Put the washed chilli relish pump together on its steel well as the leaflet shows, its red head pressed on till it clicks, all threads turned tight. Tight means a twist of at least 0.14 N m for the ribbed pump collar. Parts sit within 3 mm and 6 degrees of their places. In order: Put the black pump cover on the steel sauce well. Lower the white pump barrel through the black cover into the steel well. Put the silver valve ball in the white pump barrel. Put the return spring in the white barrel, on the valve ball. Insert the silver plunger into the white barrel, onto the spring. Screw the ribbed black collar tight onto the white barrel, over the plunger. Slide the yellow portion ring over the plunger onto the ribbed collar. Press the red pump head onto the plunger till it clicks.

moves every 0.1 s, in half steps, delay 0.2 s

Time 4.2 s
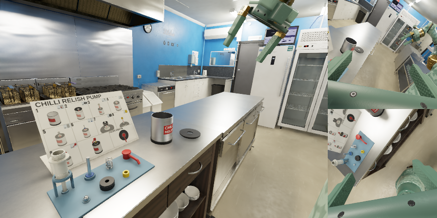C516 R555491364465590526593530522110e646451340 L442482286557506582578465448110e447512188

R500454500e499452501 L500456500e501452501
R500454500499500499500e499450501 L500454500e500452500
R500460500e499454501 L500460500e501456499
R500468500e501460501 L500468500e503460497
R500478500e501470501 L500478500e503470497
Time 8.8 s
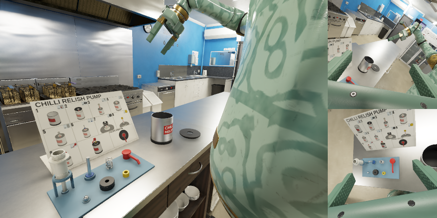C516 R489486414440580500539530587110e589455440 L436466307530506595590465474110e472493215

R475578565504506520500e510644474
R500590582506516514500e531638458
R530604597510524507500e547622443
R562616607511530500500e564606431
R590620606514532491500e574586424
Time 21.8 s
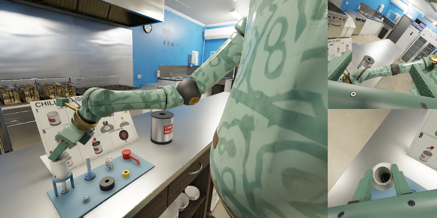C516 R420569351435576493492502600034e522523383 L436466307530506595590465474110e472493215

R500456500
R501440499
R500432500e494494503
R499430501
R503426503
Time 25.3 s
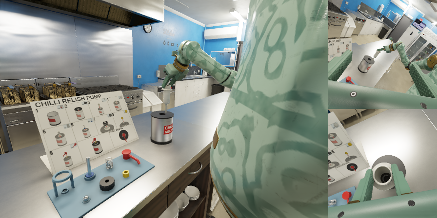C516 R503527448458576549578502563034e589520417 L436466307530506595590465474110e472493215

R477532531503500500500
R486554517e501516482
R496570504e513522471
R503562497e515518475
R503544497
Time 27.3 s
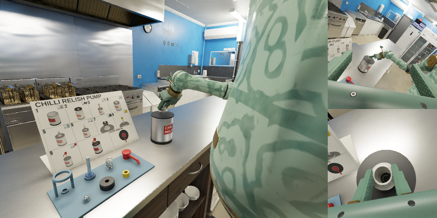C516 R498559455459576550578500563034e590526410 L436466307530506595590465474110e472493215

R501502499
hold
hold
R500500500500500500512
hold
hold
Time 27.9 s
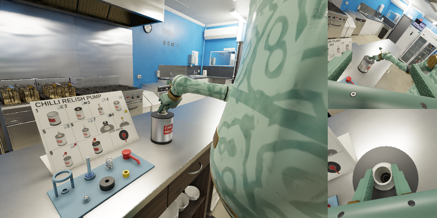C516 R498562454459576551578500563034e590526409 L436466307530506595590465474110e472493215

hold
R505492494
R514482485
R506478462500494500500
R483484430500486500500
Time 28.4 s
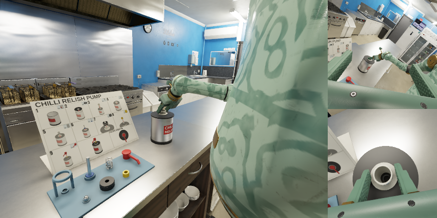C516 R498562454459576551578500563046e591526409 L436466307530506595590465474110e472493215

R464496406500478500500e488518481
R451504403500474500500e477522478
R445510400499472499500e470522480
R445512400499472499500
R445514400500474500500
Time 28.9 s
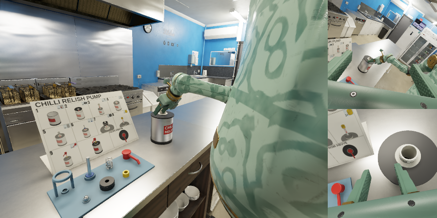C516 R492560435452576544568500574046e590529405 L436466307530506595590465474110e472493215

R445514400500474500500
R447516399500472500500e459520473
R447518399499472501500e458520469
R447522399499472501500e456518470
R448526400500474500500e454514473
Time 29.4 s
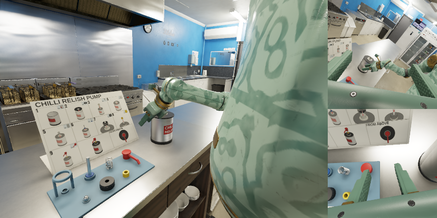C516 R478564409443576531548499588046e579535399 L436466307530506595590465474110e472493215

R448528403500474500500e452510472
R450530404500472500500e452508472
R453534404499472499510e452506475
R451538403497470500500e451504476
R451540406499470501500
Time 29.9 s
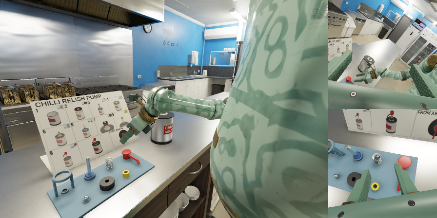C516 R463571382438576517525499597046e566538391 L436466307530506595590465474110e472493215

R453542407500470500500
R456542410500472500500
R459544412499472499500
R463540425499476499500
R474528446497484500500e465494473
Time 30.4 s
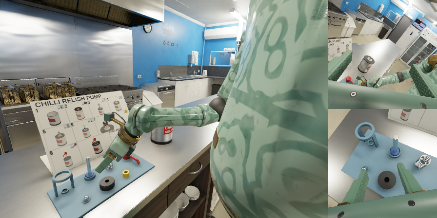C516 R449582357436577500498499600056e551538384 L436466307530506595590465474110e472493215

R486516471499490501500
hold
hold
hold
hold
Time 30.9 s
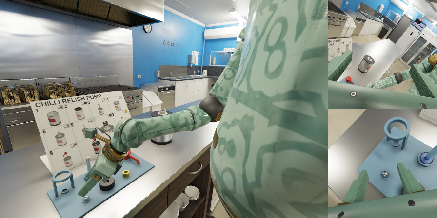C516 R443589344436576491484499599056e543537379 L436466307530506595590465474110e472493215

R499510499499500499470
R493522499
R489538498497500497500
R489546500496500499500
R494540500
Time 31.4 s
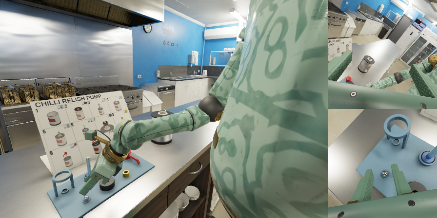C516 R442591344437577490484500599026e542536378 L436466307530506595590465474110e472493215

R500524500
R501514501
R500508500
hold
hold
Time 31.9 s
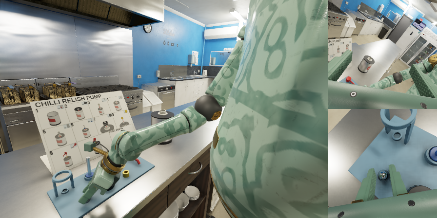C516 R441600344437577489484502599026e538535376 L436466307530506595590465474110e472493215

R503500500500500500474
hold
hold
R500498500
R500496500
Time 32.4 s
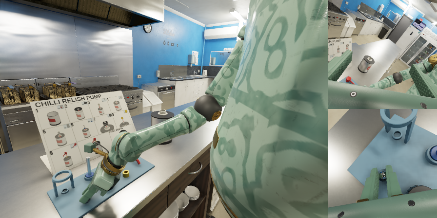C516 R441601344437577489484502599014e538535376 L436466307530506595590465474110e472493215

R500484500
R501466501
R503438506
R506416511500502500500e519504521
R512408522e522504526
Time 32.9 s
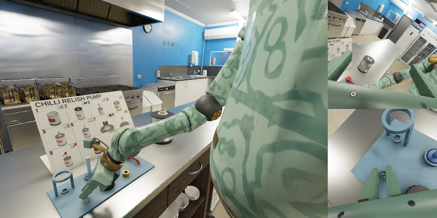C516 R441596344437577489484502599013e539535377 L436466307530506595590465474110e472493215

R521410536500504500500e525502534
R530420553500514500500e532504530
R538432568499526499500e540508521
R544446579499530499500e546508521
R548460586501530499500e549506524
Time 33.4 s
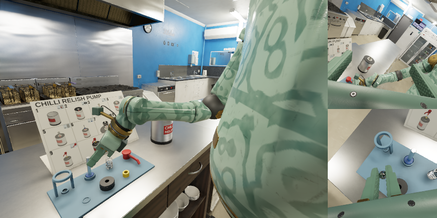C516 R447573353436577493492502600013e546536385 L436466307530506595590465474110e472493215

R550468590501528499500e552502526
R551472592500528500500e552500526
R551476592500528500500e552498526
R553476593501528499500e551496528
R554478591501528499500e549492527
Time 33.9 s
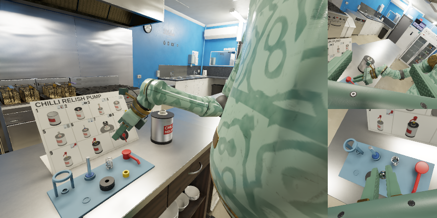C516 R460563376437577509517503598013e560537392 L436466307530506595590465474110e472493215

R556480593500528500500e549490527
R554482594500526500500e549488527
R556484596500526497500e548486525
R557486594500528497500e546482524
R556486593500528500500e546482524
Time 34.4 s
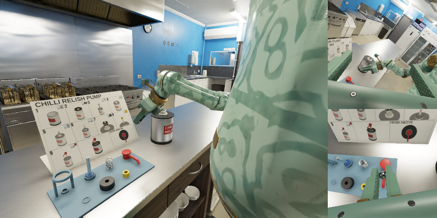C516 R474557401441577524541503591013e574535399 L436466307530506595590465474110e472493215

R556488593500528500500e545482520
R556492593501528499500e542482517
R557494594501528499500e540480516
R557496591501528499500e537482513
R557496588501526499500e533482512
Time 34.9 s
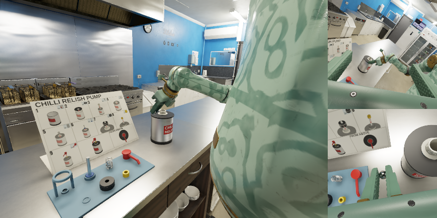C516 R490554426450578537562503578013e586530405 L436466307530506595590465474110e472493215

R553498584500524500500e529484510
R539498564500520500500
R526498540501512499500
R513500518501506499500
hold
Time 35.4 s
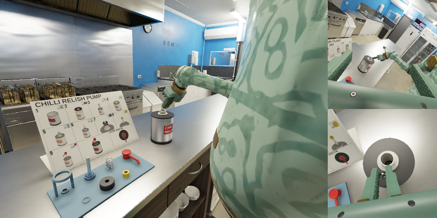C516 R502553446459578547577503564013e595525408 L436466307530506595590465474110e472493215

hold
hold
R493500507
R486502517
R478504526
R474508531
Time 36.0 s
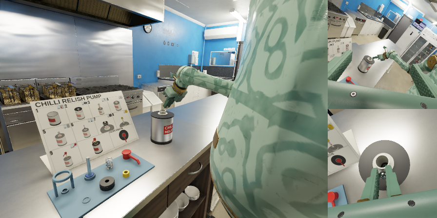C516 R503553448460578548578502563013e595525409 L436466307530506595590465474110e472493215

R480514522
R490518510
R499516501
R503512500
R501508499
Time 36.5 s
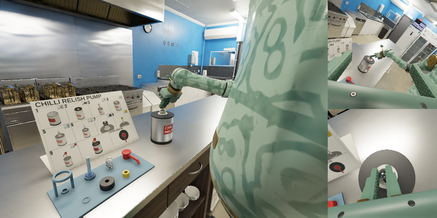C516 R498557454460578548578502563013e590524412 L436466307530506595590465474110e472493215

hold
hold
hold
hold
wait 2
R503498500
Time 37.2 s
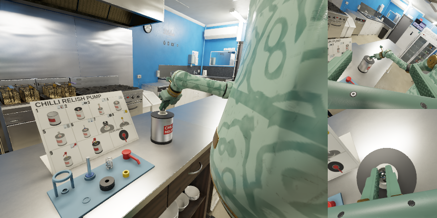C516 R498558454460578548578502563013e590525412 L436466307530506595590465474110e472493215

hold
hold
R500498500
hold
R500498500500500500512
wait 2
R500500500
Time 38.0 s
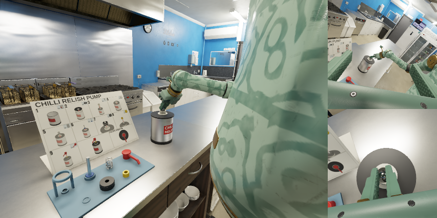C516 R498558454460578548578502563024e590525412 L436466307530506595590465474110e472493215

R504494496e501504493
R511484488
R502482469500496500500
R480490443500488500500
R456506427500482500500e478518485
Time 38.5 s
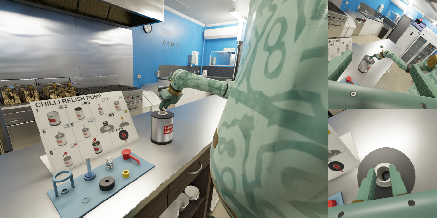C516 R499557453460578548578502563025e591525411 L436466307530506595590465474110e472493215

R441518423501478501500e465522481
R432526423501476501500e460520484
R432528423500474500500e456518486
R433528422500474500500e454518482
R433528422499476501500e453518480
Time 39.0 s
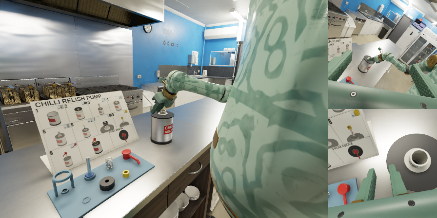C516 R487559435452578541567501575025e584529407 L436466307530506595590465474110e472493215

R432530423500476503500e451516479
R434532425501476501500e451514479
R436534424500476500531e450512478
R436534424500476500500e450510478
R437534427500476503500e450506478
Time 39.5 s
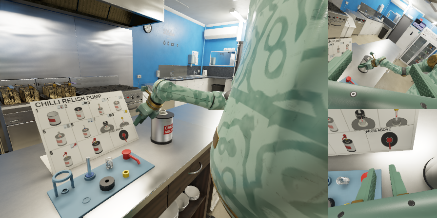C516 R468567415444577530548501587025e571534402 L436466307530506595590465474110e472493215

R436538424500474503500e447502478
R438538426500474500500e445500477
R442536430500476500500
R451532441500480500500
R465524459500486500500
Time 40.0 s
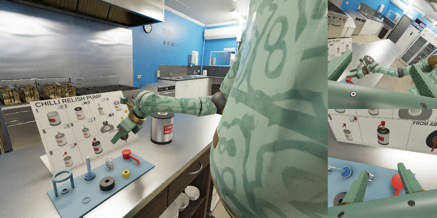C516 R451577395438577517527501596056e556535395 L436466307530506595590465474110e472493215

R482512478499492501500
R495504490499496501500
hold
hold
hold
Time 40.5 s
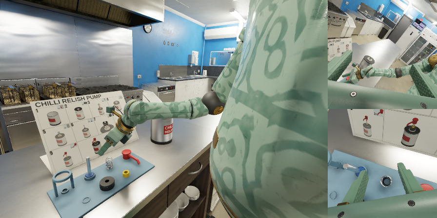C516 R442583385437577510516500599056e548534392 L436466307530506595590465474110e472493215

R504510501500500500489
R508522500
R511538500499500499500
R511546500
R508540500
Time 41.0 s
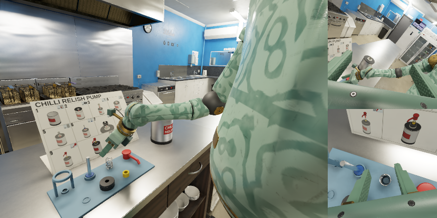C516 R443586385437577510516501599045e549535392 L436466307530506595590465474110e472493215

R504524498
R501514499
R500508500
hold
hold
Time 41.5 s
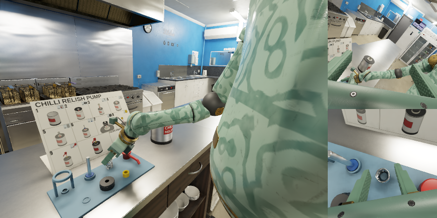C516 R445594385437577509516501599045e548535391 L436466307530506595590465474110e472493215

R503498500500500500476
hold
hold
R500500500
R500498500
R500484500500500500494
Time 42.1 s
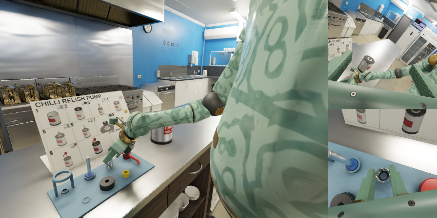C516 R445594385437577509516501599026e549535391 L436466307530506595590465474110e472493215

R500466500e507502501
R500446500
R501430501
R509414511
R518404522500502500500
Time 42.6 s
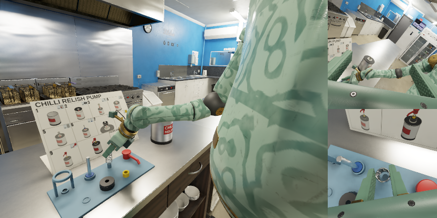C516 R445586385437577509516501599026e550535392 L436466307530506595590465474110e472493215

R532408536499510501500e525496523
R546418551500520500500e532500516
R556434563499526499500e539500517
R563448573499528499500e545498520
R569460578500528500500e552496521
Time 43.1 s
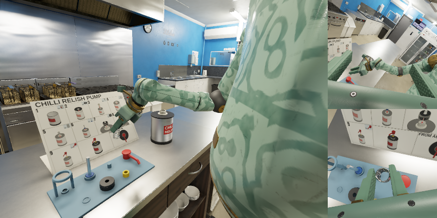C516 R453562394438577515525502597026e556534398 L436466307530506595590465474110e472493215

R572466581500528500500e556494522
R575472584501528499500e556492522
R577476582501528499500e556488522
R577480582499528499500e557486521
R578482583499528499500e557484518
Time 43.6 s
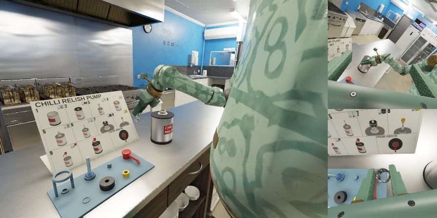C516 R472552414444577529548502588026e570533404 L436466307530506595590465474110e472493215

R578486583501528499500e557482515
R580488585501530499500e557482509
R578494583500530500500e554482507
R575498578499526499500e550484502
R557498559500520497500e535488500
